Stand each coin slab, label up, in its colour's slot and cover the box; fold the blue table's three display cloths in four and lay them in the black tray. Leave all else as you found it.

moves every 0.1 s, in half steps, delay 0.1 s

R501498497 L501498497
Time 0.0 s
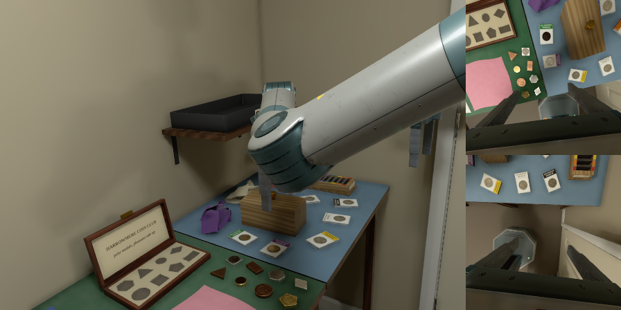C517 R639594500500600500567500574128e721549503 L525597452500600500567500574128e519537367

B503502501
B510506503
B521512505
B531518508
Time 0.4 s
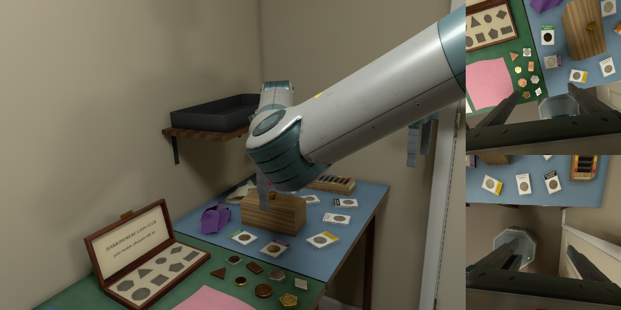C517 R636593500500600500567500574128e718549504 L523596451499600500567500575128e517537367

B538523510
B544526512
B549529513
B550530514
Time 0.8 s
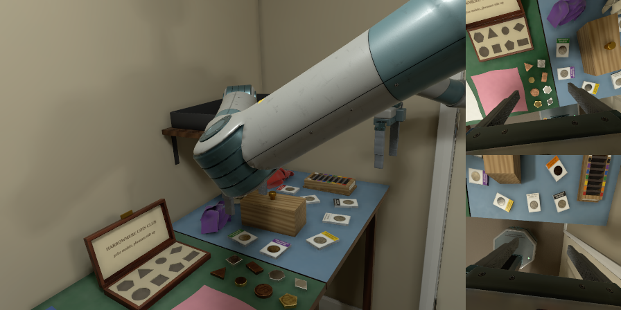C517 R610594504500600500564500577128e696549509 L499597451500600500564500577128e499537366

B549529514
B546528513
B542525511
B535521509
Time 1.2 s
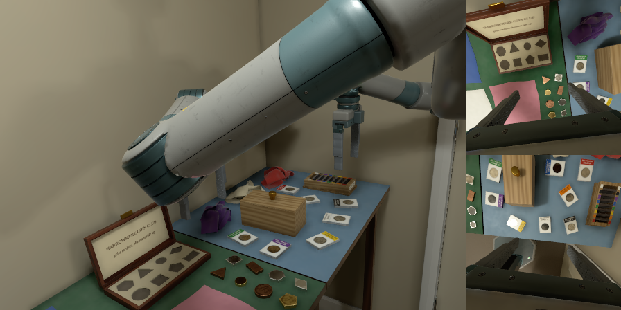C517 R581594506500600500561500579128e666549516 L471597449500600500561500579128e475537364

B527516508
B518510505
hold
hold
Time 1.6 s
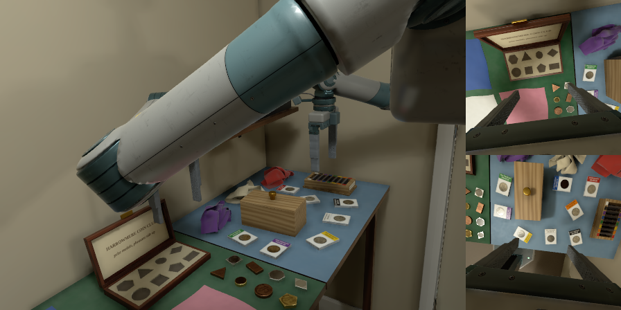C517 R566594507501600500560500580128e649549518 L457597447501600500559500580128e461537363

hold
hold
hold
hold
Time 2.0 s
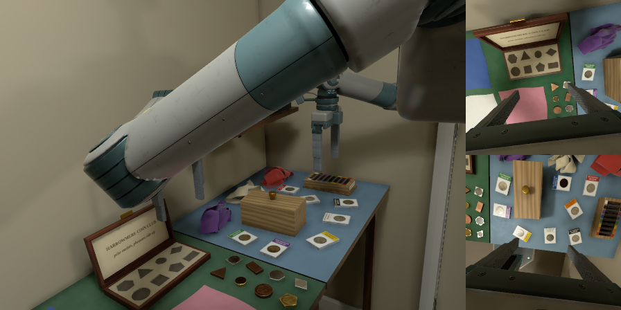C517 R568594507500600500560500580128e649549519 L460596448500600500560500580128e461537363

hold
hold
hold
hold
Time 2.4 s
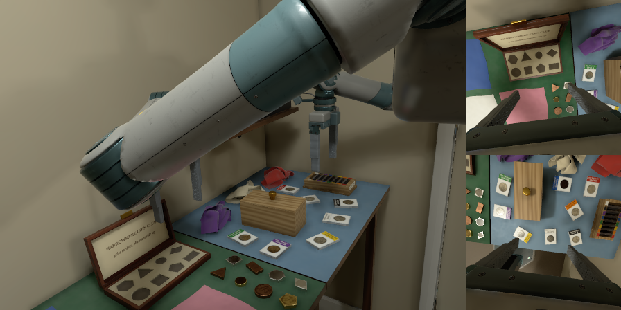C517 R567594507500600500560500580128e648549519 L458597448500600500560500580128e461537363

hold
hold
hold
R502516499498498494496e495492508
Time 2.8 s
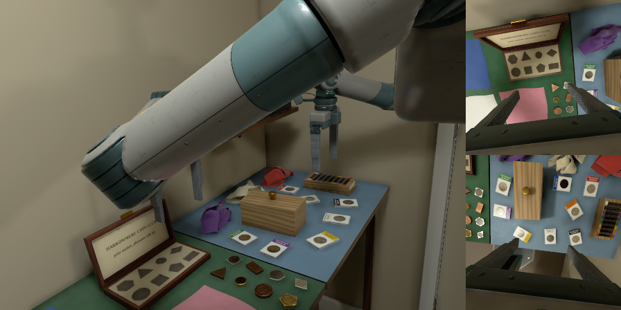C517 R567594507500600500560500580128e648549519 L459597448500600500560500580128e461537363

R507534502494496490487e492482518
R511562506491492482500e484474525
R512582510487488477491e474476527
R514594514485488473500e463494514
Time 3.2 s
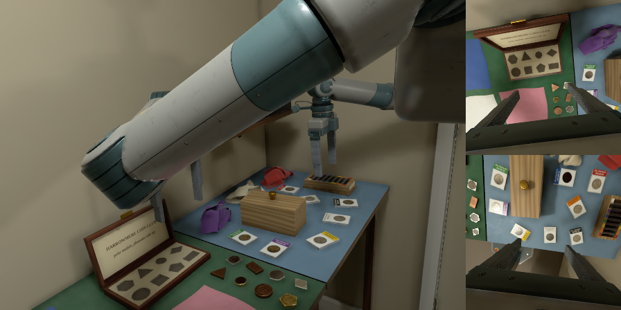C517 R568601508507600496557499582106e647547521 L459597448500600500560500580128e461537363

R515598516484488474491
R515598516484488474500
R514598514485486473491
R514598514485486473500
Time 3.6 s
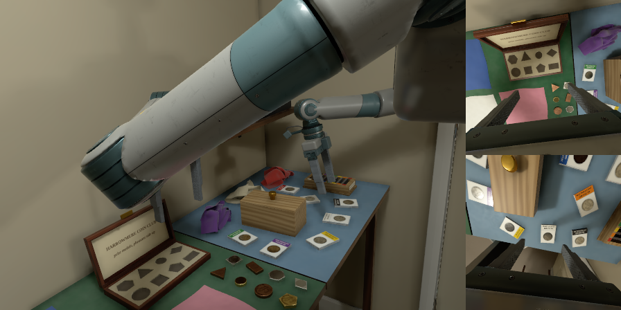C517 R571618511524596487551499586088e641547522 L459597448500600500560500580128e461537363

R514596514485486473496
R513580512489488476500
R510560509491492482500
R506534504496494489500
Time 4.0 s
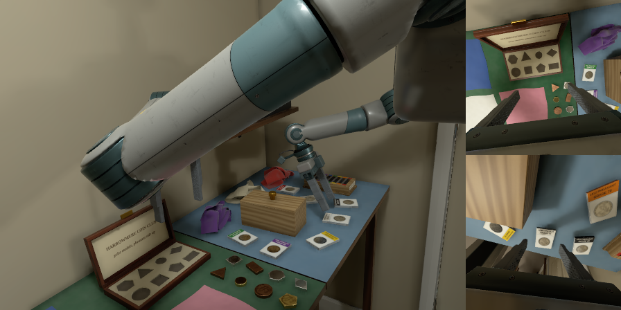C517 R573634514539590481544500590084e630553519 L459597448500600500560500580128e461537363

hold
R502504499
hold
hold
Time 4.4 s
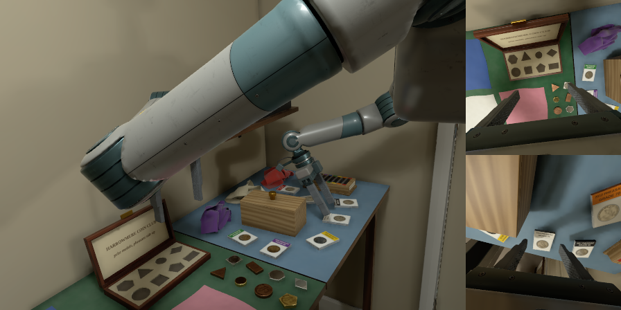C517 R573637514543588480542500591084e626555518 L459597448500600500560500580128e461537363

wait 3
R500496496
hold
hold
R501496497
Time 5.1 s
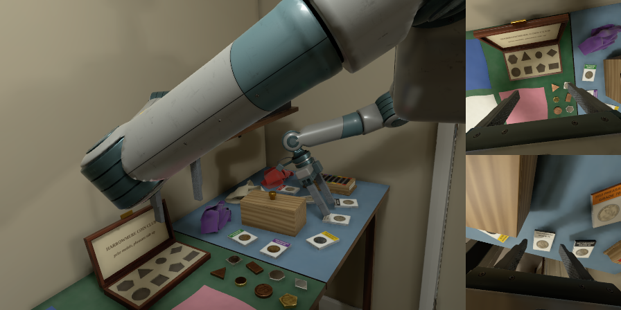C517 R573637514543588480542500591084e626555518 L459597448500600500560500580128e461537363

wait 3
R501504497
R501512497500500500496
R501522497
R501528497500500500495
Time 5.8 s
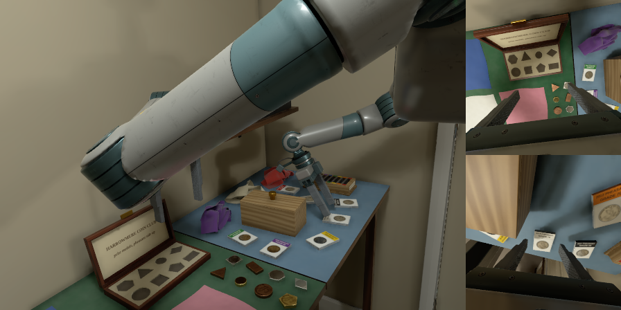C517 R573639514543588480542500591080e626555517 L459597448500600500560500580128e461537363

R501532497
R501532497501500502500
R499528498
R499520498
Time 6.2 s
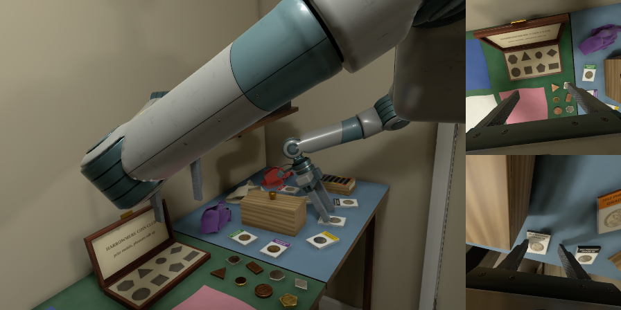C517 R574644514543588480542500591078e625557516 L459597448500600500560500580128e461537363

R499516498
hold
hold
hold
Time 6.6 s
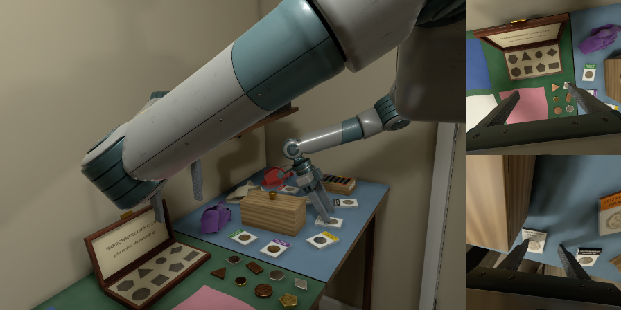C517 R574644514542588478542502591077e624557516 L459597448500600500560500580128e461537363

hold
hold
R500502500506502500503
R500490500506502500507
R502478499
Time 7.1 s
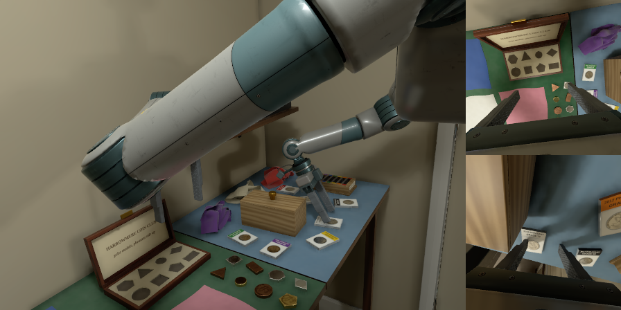C517 R573644514542588478542502591084e624557516 L459597448500600500560500580128e461537363

R504470499
R503474497
R503484497
hold
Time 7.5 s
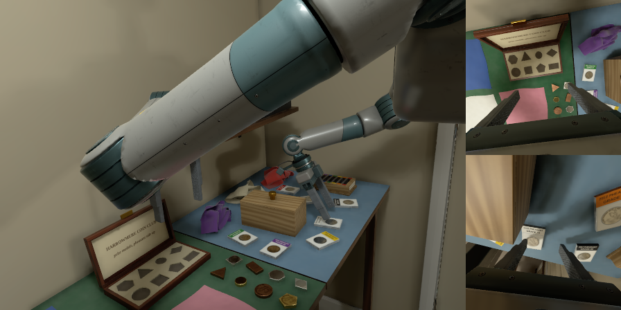C517 R573641514542588480542500591084e626556517 L459597448500600500559500580128e461537363

hold
hold
hold
R493498492502500506500
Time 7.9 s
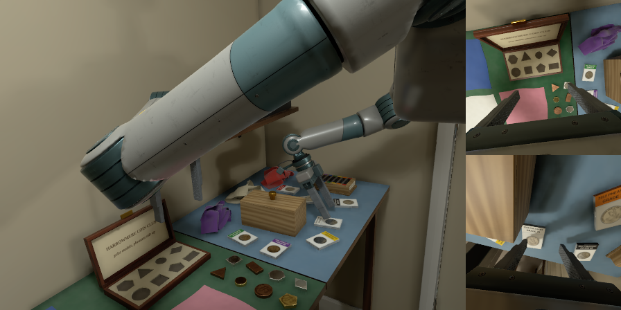C517 R573640514542588480542500591084e626556517 L459597448500600500560500580128e461537363

R482500488505500509495
R471502481508502516500
R461502476510502520500
R463502476510502520500
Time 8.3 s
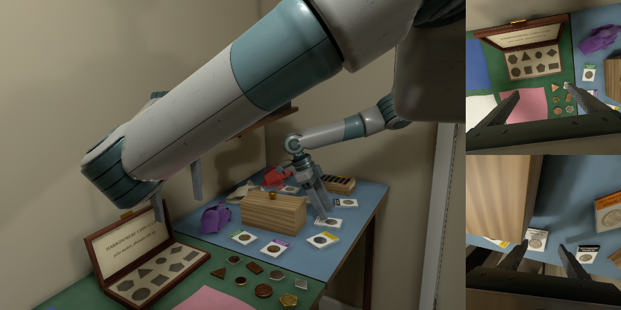C517 R570641512537591483543500590079e627556516 L459597448500600500560500580128e461537363

R469500480508502516500
R480500486504502511500
hold
hold
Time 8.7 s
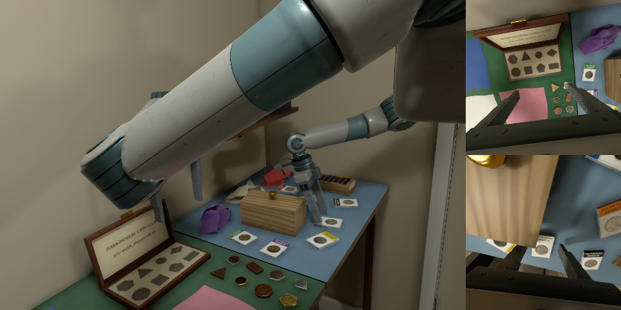C517 R565641510529595486544500590079e628557515 L459597448500600500560500580128e461537363

hold
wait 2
R504502499
R504510499
R504518499
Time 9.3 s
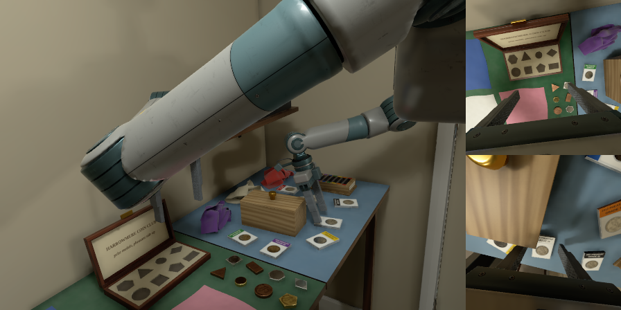C517 R565642509528595486544500590079e629558515 L459597448500600500560500580128e461537363

R502524499
R501522497501500502500
R501518497
R501510497
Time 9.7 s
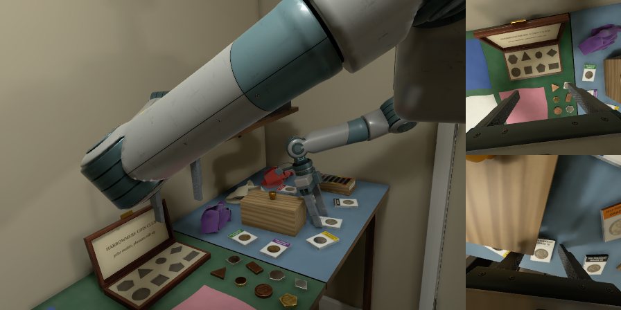C517 R565646510528595486544500590079e628559514 L459597448500600500560500580128e461537363

hold
hold
hold
R499498498500500500494
hold
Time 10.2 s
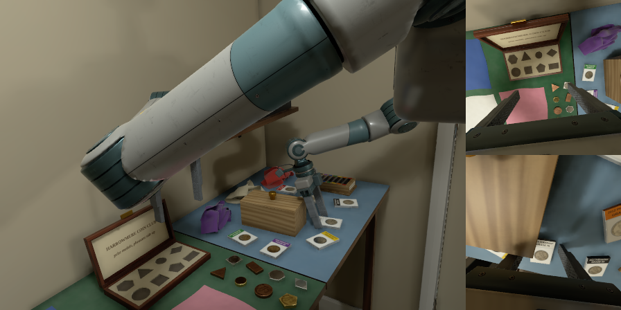C517 R565647510527595486544500590079e629559513 L459597448500600500560500580128e461537363

R501498497500500500494
hold
R502498499500500500494
hold
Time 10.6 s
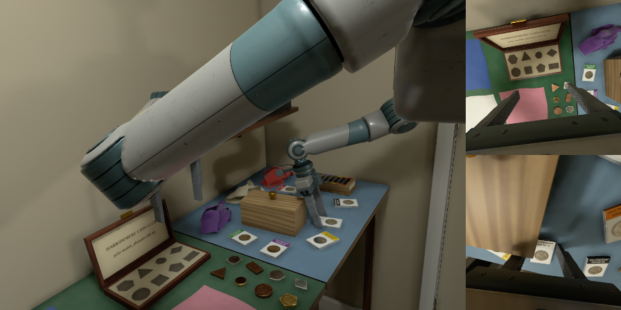C517 R565647509528595486544500590061e629559513 L459597448500600500560500580128e461537363

R500498500502500499494
hold
hold
R501498497
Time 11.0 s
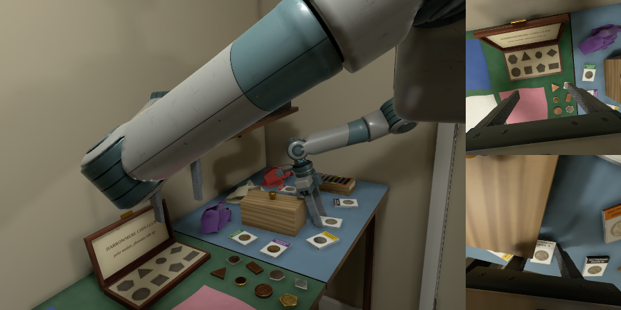C517 R565647510528595487544500590060e628559513 L459597448500600500560500580128e461537363

R501498497500500500494
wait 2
R503486497
R504474499
R506454498
R509442501
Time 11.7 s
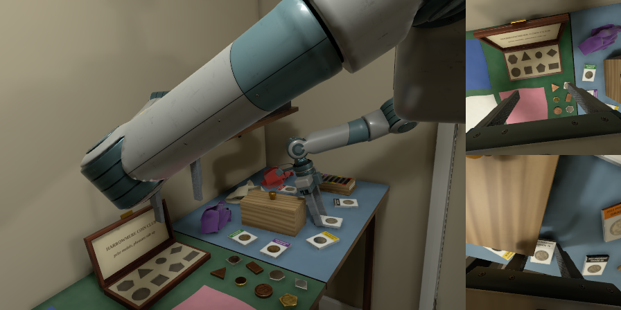C517 R565645510528595487544500590059e629559514 L459597448500600500560500580128e461537363

R511434506501500502500
R512434515501500504500
R511442530508502514500
R512450543514502525500
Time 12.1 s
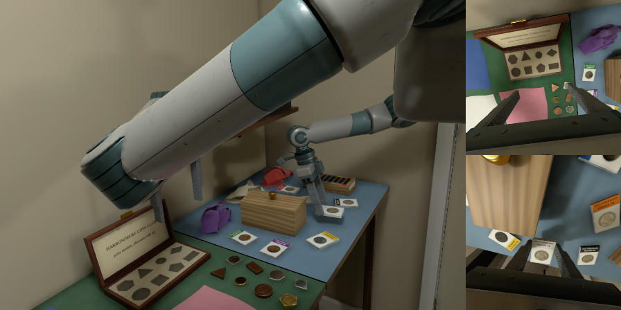C517 R567635511527596488544500590059e633555517 L459597448500600500560500580128e461537363

R513458555519502531500
R514462563520502535500
R512464570521504537500
R513464572521504537500
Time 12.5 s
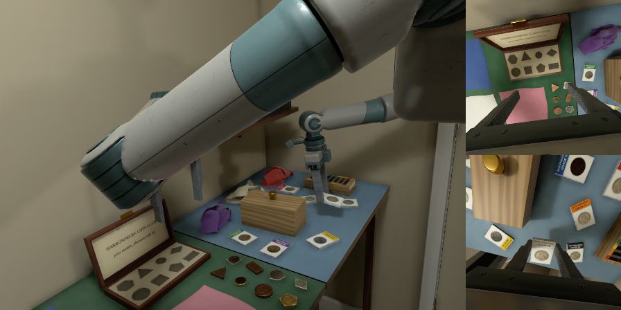C517 R569628520511599497545498589059e646547521 L459597448500600500560500580128e461537363

R510466571521504537500
R510466571523504536500
R510468571523504538500e578434507
R511468573523504538500
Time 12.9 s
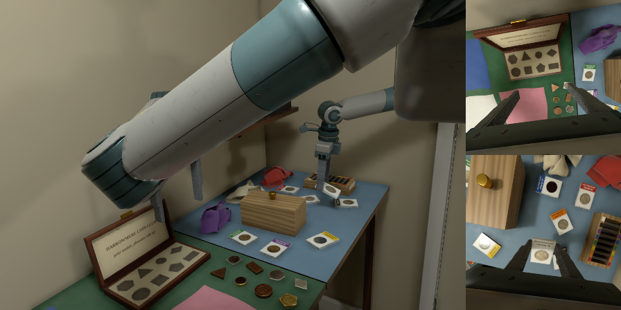C517 R571622532489599509548497588059e662537522 L459597448500600500560500580128e461537363

R511470573523502538500
R509472574523502536500
R510474576523502536500
R509478578521504537500
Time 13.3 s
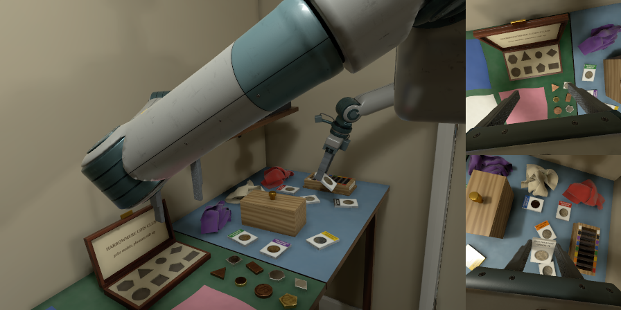C517 R573618545468592523551496586059e674526522 L459597448500600500560500580128e461537363

R507480579521504537500
R507484579523504538500
R507486579523504538500
R507490579523504538500
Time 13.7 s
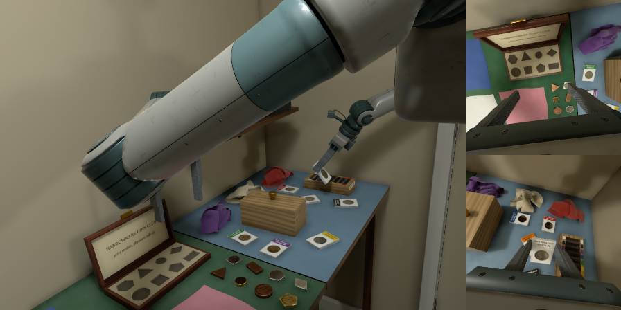C517 R574615560450579535553497585059e681521520 L459597448500600500560500580128e461537363

R507492581523504536500
R507494581523504536500
R508494583523504536500
R510494582523504536500
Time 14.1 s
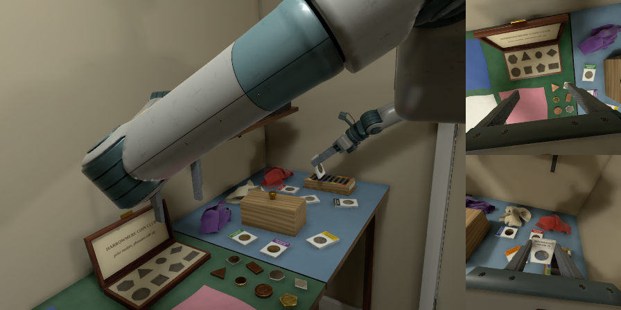C517 R575614574435561545555498583059e686530511 L459597448500600500560500580128e461537363

R509494580523506538500
R509498574523506536500
R506510555517504528500
R504522537512504519500
